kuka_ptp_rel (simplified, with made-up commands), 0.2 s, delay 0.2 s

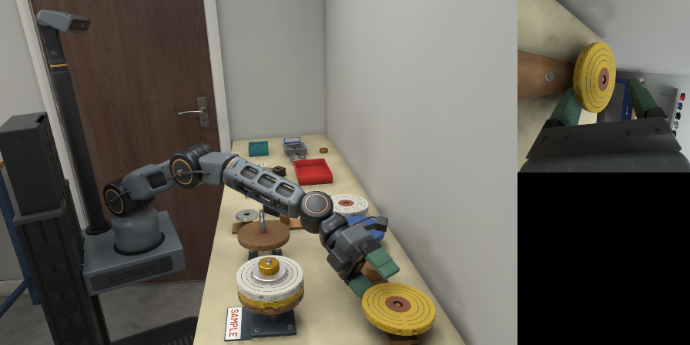R joints 55 59 48 118 -23 -19, 454 -670 75, 19 -88 -44, 10 -43 90, 77. Torso joints 376. Base. Camera 55 -1161 535, 32 88 -35, 93 -37 -8

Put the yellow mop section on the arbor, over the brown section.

PTP_REL {A1 -0.04, A2 0.01, A3 -0.06, A4 0.13, A5 -0.06, A6 -0.14}
GRIP(61.1)
